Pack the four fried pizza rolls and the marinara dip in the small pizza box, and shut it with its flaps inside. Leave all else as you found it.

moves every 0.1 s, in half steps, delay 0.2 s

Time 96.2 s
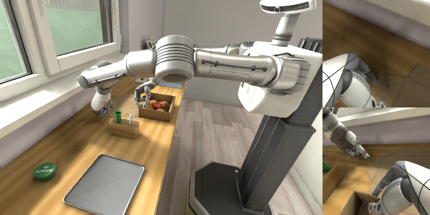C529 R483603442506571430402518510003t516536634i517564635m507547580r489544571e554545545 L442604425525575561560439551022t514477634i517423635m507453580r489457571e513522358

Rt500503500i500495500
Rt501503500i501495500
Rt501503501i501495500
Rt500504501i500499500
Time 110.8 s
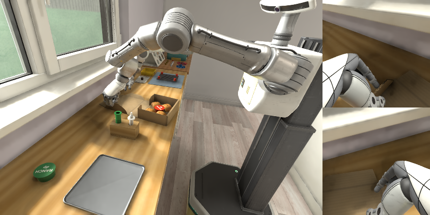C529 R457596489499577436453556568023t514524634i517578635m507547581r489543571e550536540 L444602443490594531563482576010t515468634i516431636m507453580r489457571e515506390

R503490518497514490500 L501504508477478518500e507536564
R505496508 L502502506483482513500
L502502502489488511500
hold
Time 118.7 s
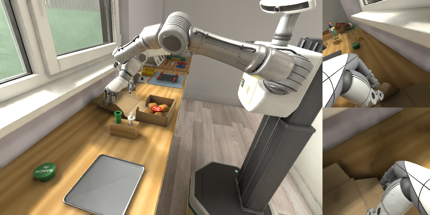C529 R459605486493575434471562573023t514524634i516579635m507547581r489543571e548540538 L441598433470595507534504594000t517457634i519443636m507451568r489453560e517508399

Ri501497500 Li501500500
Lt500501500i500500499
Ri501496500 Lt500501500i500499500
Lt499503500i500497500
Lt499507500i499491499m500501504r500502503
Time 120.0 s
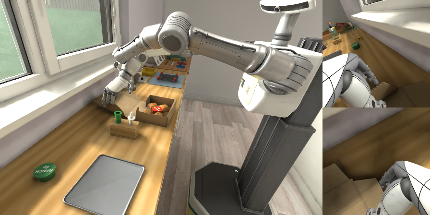C529 R459605485493575434471562573021t514524634i516576635m507547581r489543571e548540538 L441598433470595507534504594022t514476634i517422635m506453579r489457571e517508399

L502494498
Ri500501500 L502484498
L504476500500502500500
L504476502502510500500
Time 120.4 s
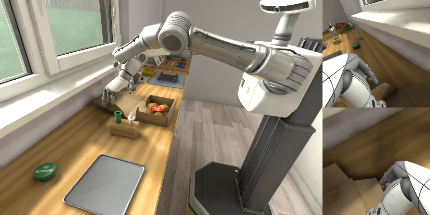C529 R459605485493575434471562573022t514524634i516578635m507547581r489543571e548540538 L441597433470595507534504594022t514476634i517422635m506453580r489457571e517507398

R502496498 L504482502504520500500
Ri500499501 L504492504506528498500
L506498505508534497500
L507502507508536497500
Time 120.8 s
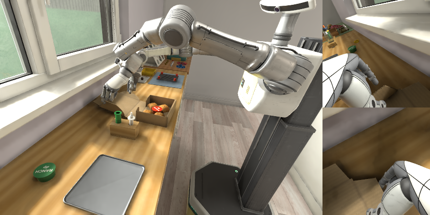C529 R459605485493575434471562573023t514524634i516579635m507547581r489543571e548540538 L442593434472595513546501589022t514476634i517422635m506453580r489457571e517502394

L507502507508538497500
Ri500498499 L507502507508538497500
L505502508508536497500
R502498498i500497499 L505502508508536497500
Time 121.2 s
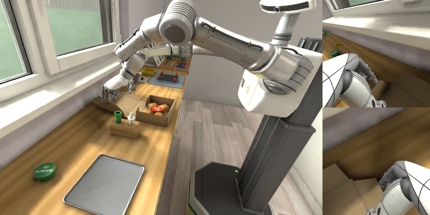C529 R459605485493575434471562573023t514524634i516579636m507547581r489543571e548540538 L443594437479595525569496572022t514476634i517422635m506453580r489457571e517499385

R502498498 L505502508510536497500i499501500
L505502508510538497500
L505502510508538497500i499501501
L505504510508536497500i500502501
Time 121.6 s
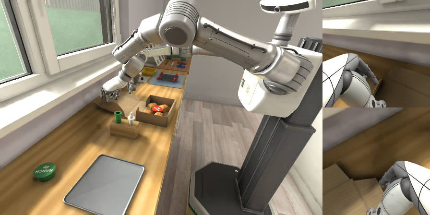C529 R459605485493575434471562573022t514524634i516578635m507547581r489543571e548540538 L444595439490593535586491551022t514476634i516422635m506453580r489457571e516500375

L505502510508536497500
L505502510510538497500
L505502512510538497500i501503499
L505504510510536497500i501503499
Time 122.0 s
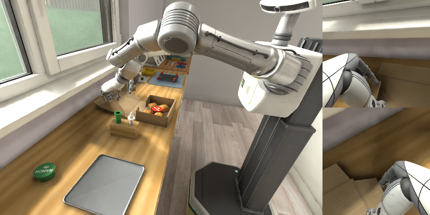C529 R459605485493575434471562573022t514524634i516578635m507547581r489543571e548540538 L445596442504591541597486522022t514476634i516421636m506453580r489457571e515506366

L505504512508536497500i501503499
R502498498 L505504512508536497500
Ri501497500 L505504512510536497500i500501500
L505508514510534497500i499499500
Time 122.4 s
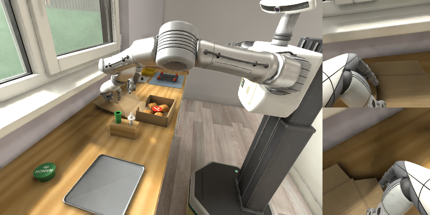C529 R458605485493575434471562573022t514524634i516577635m507547581r489543571e548540537 L446597445517589543599484495021t514476634i517424635m506453580r489457571e514517358

L508518521508530497500
R502496500i500498500 L513536535504520498500
R502496500 L515550541502508500500i500499500r500500501
L515550533
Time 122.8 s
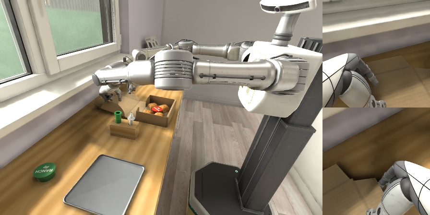C529 R458605485493575434471562573022t514524634i516578636m507547581r489543571e548540537 L447602450527587542596482476021t514476634i516423635m506453580r489457571e513531357

R504494498 L509540515
R502490496 L506526505
R499486492 L506518501
R499482488502500502500i500495499 L506514501i499498501
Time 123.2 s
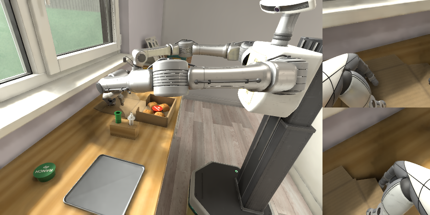C529 R458605484493575434471562573023t514524634i516580636m507547581r489543571e548540537 L448609453526587543596483476021t514476634i517424635m506453580r489457572e512536360

R499478484502498504500
R496478478504496506500i501492499 Li499496501r500499500
R496480472505494510500i502490499
R495484466505494514500i502489499 Li499495501
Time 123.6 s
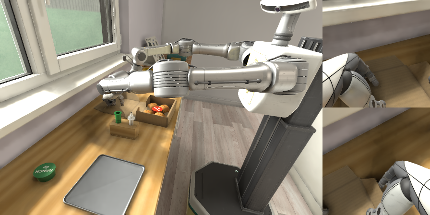C529 R458601481492576436468559574025t514524634i515582636m507547581r489543571e547538536 L448609453525587543596484477020t514476634i517425635m506453580r489456571e512536360

R495492462505494514500i502488498 L506512501500502496500i498495501
R495502460505492514500i502488498 Li498494501
R497510462505490516500
R497518466505492514500i503489498
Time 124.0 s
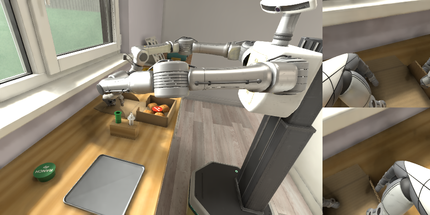C529 R456601474487578438459553575023t514524634i515579635m507546581r489543571e546536533 L448609453525587543596484476020t514476634i516425635m506453580r489456571e512537361

R498524474503494512500 Li499493501
R500528482503494508500 Li499492502
R501526490500496506500i500499500 Li498492502r500501500
R501518494i499502501
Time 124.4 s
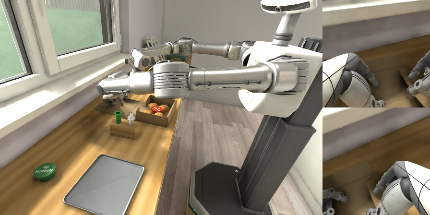C529 R455604470484578440453547574018t514524634i518570634m507546581r489543571e545537532 L448609453525586543596484476020t514476634i517425635m506453580r489456571e512537361

R502510498i499504502 Li498491501
R502506500i499505502 Li498490501
Ri499506502
Ri498508501 Li498489501
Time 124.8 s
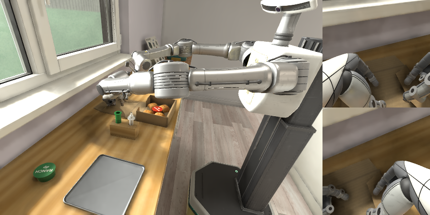C529 R455606469484578440451547574018t514524634i518570635m507546581r489543571e545539532 L448609453525586543596484476020t514476634i516425636m506453580r489457572e512537360

Ri498509501
Ri498509501 Li498489500
Ri498509501 Li498488500
Ri499510501 L506512501
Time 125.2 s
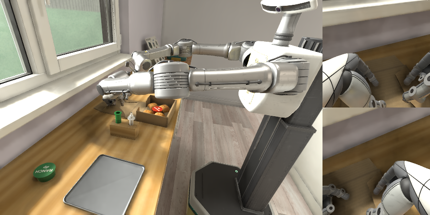C529 R455606468484578439451547574020t514524634i517573635m507547581r489543571e545539531 L448609453525586543596484476021t514476634i516424635m506453580r489457572e512537361

Ri499511501 Li498488501r500499500
Ri499512501
Ri498512501
Ri498512501
hold
Rt500503500i499504501
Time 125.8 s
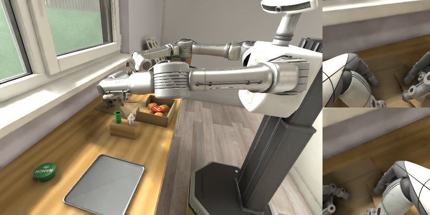C529 R455606468483578439451547574021t514524634i516575635m507547581r489543571e545538532 L448609453526586543596484476021t514476634i516423635m506453580r489456571e512537361

R502502504t501505500i500498501 Li498488502r500501500
R502496504t501505500i500497500
R504486506500502496500t501504500i500495500
R505478510499504492500t500501500i500498500 Lt500501500
R505476518497504488500t501510498i501489498m500500498r500501499
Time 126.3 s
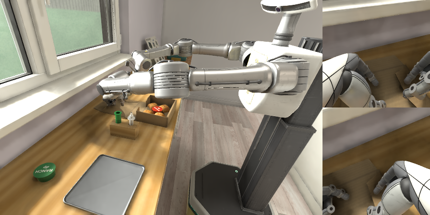C529 R456604469484578440453548574013t515529634i517571635m507547581r489543571e545537532 L448609453525586543596484476021t514476634i516424636m506453580r489457572e512537360

R506478524495506486500t502522494i503479493m500500496r500500497 L504512502
R504484530495508486500t503526491i504475490r500500497 L504506502i497486501
R504490530495506488500t498492502i498510503m500500502r500500502 L506496501e499494508
R504496528495506490500i497514505m500500502r500500503 L512482497500498498500r500499499
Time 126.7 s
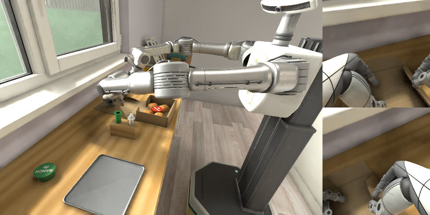C529 R457600474488577438461554575000t518544631i519556631m507547577r489543568e546536533 L448608453526586543596484476023t514477634i516421636m506453580r489457572e512537360

R506500522499506492500m500500502 L521468492500492500500i498492499
R505500514506510496500i499506501 L543454484500484504500i501505499
R504496506512516499500i500501500m500500501 L566450472503476508500i502511499
R504498500516518499500 L577452465505474508500i502510499r500500501
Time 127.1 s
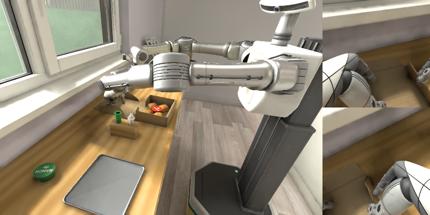C529 R457600479489578438468556576010t515532634i516569636m507547580r489543571e546535534 L452603452522587545597485482028t514477634i514412636m506453580r489456571e513525357

R502500498520520500500 L579460465502474506500e525396490
R498502498524524502500 L579466465502470506500i500503500e524436476
R498502496526526502500 L579470465503468508500
R498500494526526502500 L576478470501466510500
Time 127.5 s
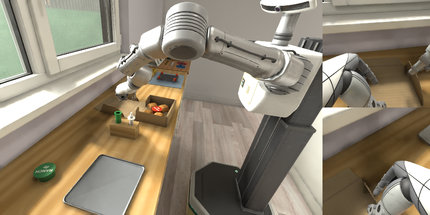C529 R457601479481586452480544587011t515531634i516569636m507547580r489543571e543531528 L468595445507585552600491502023t514477634i516421635m506453580r489456571e519502352

R498502494526526502500 L568490478501466512500
R498504496526526502500 L563500485501466512500
R498502498528526502500 L561508487501466510500
R498504496528526502500 L553512490501470510500e483522536
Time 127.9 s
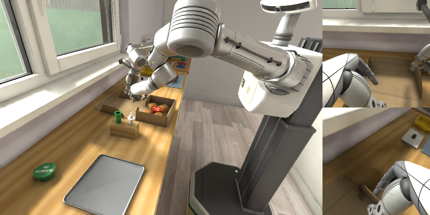C529 R455602479472593477500524597011t515531634i516569636m507547580r489543571e539528516 L483592439485584553596499529023t514477634i516421636m506453580r489456571e520503347

R498502494526526502500 L543514490501476510500
R498504496526526502500 L530514494499484506500
R496504496526526502500 L514514499498492502500
R498502496522522502500
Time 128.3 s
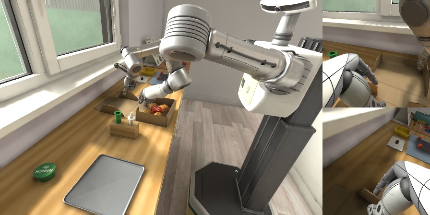C529 R454603479469595498517508598011t515531634i516569636m507547580r489543571e536529499 L490595437473582551591504542023t514477634i516421636m506453580r489456572e517506353

R502500498516514503500 L502502500
R504500500508508501500
hold
hold
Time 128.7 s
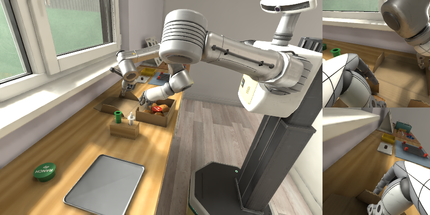C529 R453603479469594513528496596011t515531634i516569636m507547580r489543571e535533486 L490596436473582550590504543023t514477634i516421636m506453580r489456572e517507353

hold
hold
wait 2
R504498506 L502498504
hold
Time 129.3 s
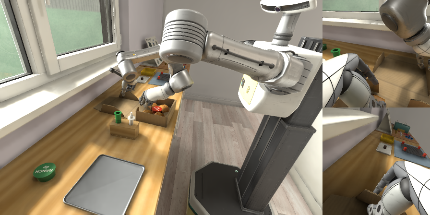C529 R453604479469594513528496596011t515531634i516569636m507547580r489543571e535534485 L490596436473582550590504543023t514477634i516421636m506453580r489456572e517507353

hold
hold
Rt500501500i500499500 L502498502500496502500t500501500i500499500
Rt500504500i500495500 L502498502499490506500t499504500i500496500
Rt501505500i501494500 L500500502497486508500t499508500i500493500
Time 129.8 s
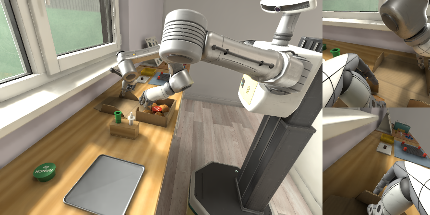C529 R453604479469594513528496596010t515531634i516569636m507547580r489543571e535534486 L490596437472582550590504544023t514477634i516421636m506453580r489456572e517508354

Ri501494500 L498500500497482508500t499510500i500491500
Rt501504500i501494500 L498500500497482510500t498511500i500490500
Rt500504500i500494500 L500500500495482510500i500492500
L500502500497488506500
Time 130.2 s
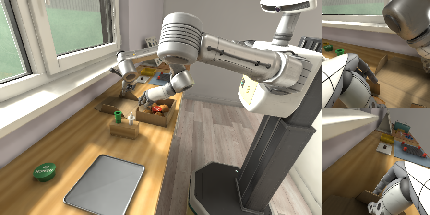C529 R453604480469594513528496596002t516537634i517562636m507547580r489543571e535534486 L489596436461581544583511554039t512487634i516411636m506453580r489456572e515510361

Rt501504500i500500499 L500502502498494504500
R502498502t501504500 L500504500
Rt501504500 L502506500
Rt501504500 L502506500
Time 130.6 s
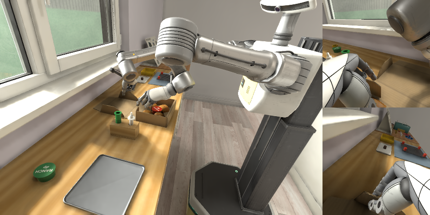C529 R453604480469594513528496596000t517541634i517559636m507547580r489543571e535534486 L488597436456580540580514559045t512492634i516407636m506453580r489456572e514512365

Rt500501500 L504506502
Rt501508497i502491497m500500498r500500499 L506504501
R504494502t501517493i503482493m500500496r500500497 L508502499
R508486501t502523489i504476489 L508502499
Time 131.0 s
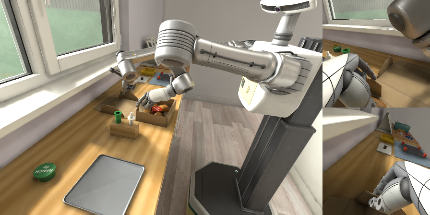C529 R453604480469594513528496596000t517544634i518560635m507547580r489543571e535534486 L488598436456580540580514559045t512492634i516406636m506453580r489456572e513513365

R510476501t502522490i504478490m500500496r500500497 L508500499
R512476499t502522490i504478490m500500497r500500497 L508500499
R510480499t502521490m500500497r500500497 L506500501
R506488500t502522490m500500497r500500497 L504500502
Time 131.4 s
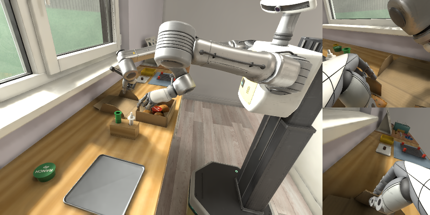C529 R454600479468594513528496596000t518546633i518559635m507547575r489543567e535531488 L490599436456580540580515559045t512492634i517406636m506453580r489456572e513514365

Rt502522490m500500497r500501497
Rt502522490m500500497r500501497
Rt502522490m500500497r500501497
R504496502t502522490m500501497
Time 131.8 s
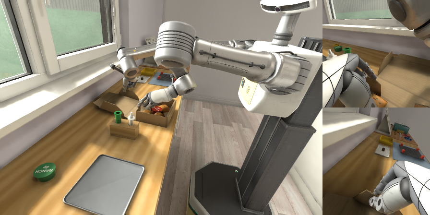C529 R454599479468594513528496596000t518545633i518559635m507547572r489544564e535530488 L490599436456580540580515559046t512492634i517406636m506453580r489456572e513514365

R506494500t502522490r500501498 Li499501500
R506490500t502522490m500501498r500502499 L502502500i499502499
R508484497t502522490
R512480497t502522490 L504504500
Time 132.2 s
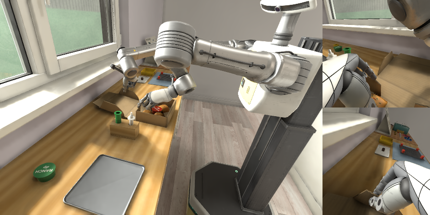C529 R455598479468594513528496596000t518545633i518559635m507548568r489546561e535529489 L490599436456580540580515559045t512492634i516406635m506453580r489456572e513514365

R518476495t502522490 Li499501500
R523470492498498500500t502522490
R533458491t502522490 L502502502
R545448488t502522490 Li499501501
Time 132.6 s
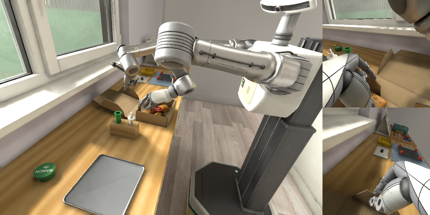C529 R458594478468594513528497596000t518545633i518559635m507548568r489547560e536525492 L490599435455580540580515559045t512492634i516406635m506453580r489456572e513514365

R557446485498500498500t502521490
R567450482496500498500t502521490e509452531
R573458480496500498500t502521490e512444523
R577464480496500498500t502521491i504477489e515436515
